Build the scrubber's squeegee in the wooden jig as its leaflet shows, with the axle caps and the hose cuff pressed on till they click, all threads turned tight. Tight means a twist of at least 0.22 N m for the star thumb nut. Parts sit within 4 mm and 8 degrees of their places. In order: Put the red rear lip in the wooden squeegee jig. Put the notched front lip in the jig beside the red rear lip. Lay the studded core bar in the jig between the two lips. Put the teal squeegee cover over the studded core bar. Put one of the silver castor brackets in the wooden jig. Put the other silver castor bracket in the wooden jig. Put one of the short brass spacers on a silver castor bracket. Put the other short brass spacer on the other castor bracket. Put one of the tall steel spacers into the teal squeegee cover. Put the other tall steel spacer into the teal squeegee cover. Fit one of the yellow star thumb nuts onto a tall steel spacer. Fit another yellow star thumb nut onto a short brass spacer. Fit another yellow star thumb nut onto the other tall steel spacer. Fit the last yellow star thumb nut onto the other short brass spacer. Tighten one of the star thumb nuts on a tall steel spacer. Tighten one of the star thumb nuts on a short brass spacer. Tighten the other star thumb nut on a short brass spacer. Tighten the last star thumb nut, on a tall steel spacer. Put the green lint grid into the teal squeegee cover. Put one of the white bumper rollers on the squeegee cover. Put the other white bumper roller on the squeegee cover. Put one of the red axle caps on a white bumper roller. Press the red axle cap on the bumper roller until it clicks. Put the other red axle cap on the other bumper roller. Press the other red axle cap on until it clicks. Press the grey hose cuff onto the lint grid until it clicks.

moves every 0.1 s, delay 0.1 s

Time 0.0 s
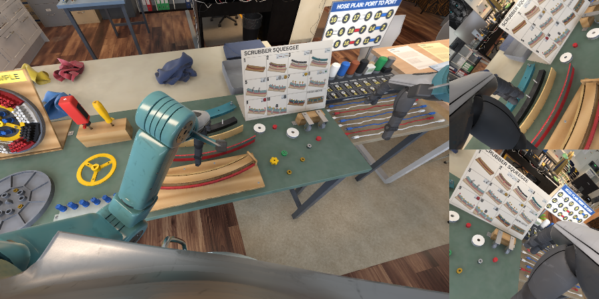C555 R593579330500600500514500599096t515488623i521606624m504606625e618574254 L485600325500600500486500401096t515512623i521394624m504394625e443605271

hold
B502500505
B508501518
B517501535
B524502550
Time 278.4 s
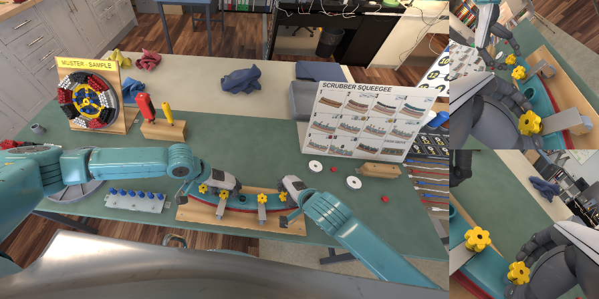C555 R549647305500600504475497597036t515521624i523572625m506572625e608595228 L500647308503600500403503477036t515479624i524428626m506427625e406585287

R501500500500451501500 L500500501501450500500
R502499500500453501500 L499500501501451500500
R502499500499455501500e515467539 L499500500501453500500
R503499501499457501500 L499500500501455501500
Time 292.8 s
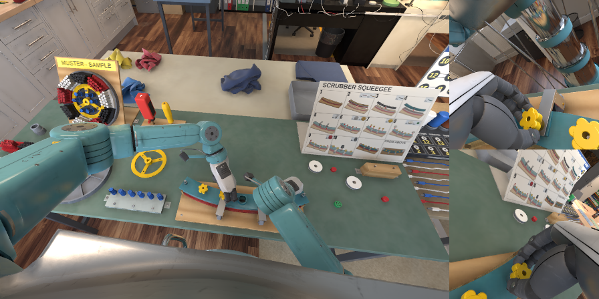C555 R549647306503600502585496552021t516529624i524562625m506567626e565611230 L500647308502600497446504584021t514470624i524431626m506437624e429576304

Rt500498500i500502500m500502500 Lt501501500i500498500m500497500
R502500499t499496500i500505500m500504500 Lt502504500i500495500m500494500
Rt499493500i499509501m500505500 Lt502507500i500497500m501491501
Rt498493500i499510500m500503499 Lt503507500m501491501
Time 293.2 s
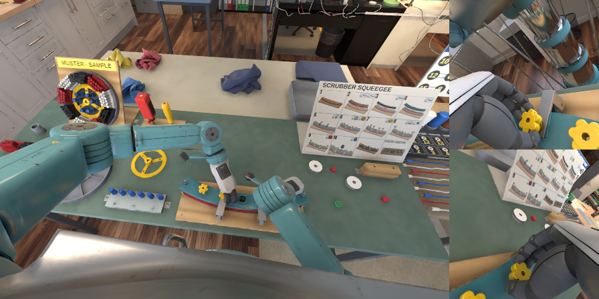C555 R549647306503600502585496552029t516525624i524567625m506570626e565611230 L500647308502600497447503584029t513474624i524428626m506432624e429576304

Ri500505500 Lt503506500m501496501
Rt499500500i500501500 Lt501502501m500500501
R500500500500492500500i500499500 L500500501500492500500t500499501
R500500499500471500500t500502500i500499500 L500500501500471500500t499498500
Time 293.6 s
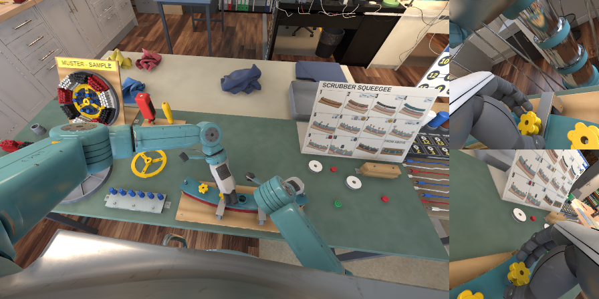C555 R549647306503600502585496553038t515520624i524573625m506572625e567611230 L500647308502600497445503584038t516481624i524427626m507427625e428576304

R500500499500455500500e556490486 L499500500500454500500e458500488
R499500498500450500500 L499500499500449500500
R500500499500450501500 L499500499500450499500e463505480
R500500499500452501500 L500500499500453499500e470521468
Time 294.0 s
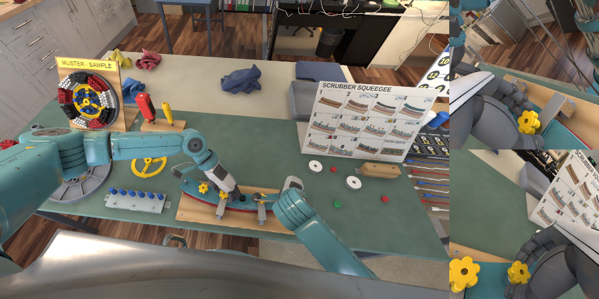C555 R549648305502600503537496593036t515521624i524573625m506573625e591605226 L499648308502600499406502535036t515479624i524427626m506428625e412577297

R500499499500453501500 L500499499500454499500
R500499499500452501500 L500500499501453499500e488533458
R501500500500450501500 L500500500501450499500
R501500500500451501500 L500499501501450500500
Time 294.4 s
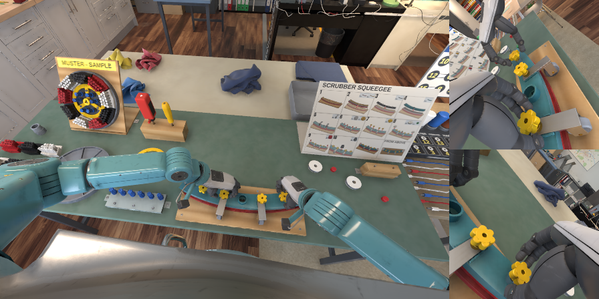C555 R549648305500600503468497595036t515521624i524573625m506573625e612591232 L499648307503600500405503468036t515479624i524427626m506428625e406591280

R502499500499454501500 L499499501501452500500
R502499500499456501500 L499499500501455500500
R503499501500458501500 L500500500501456500500
R503500502500459501500 L500500500501457501500
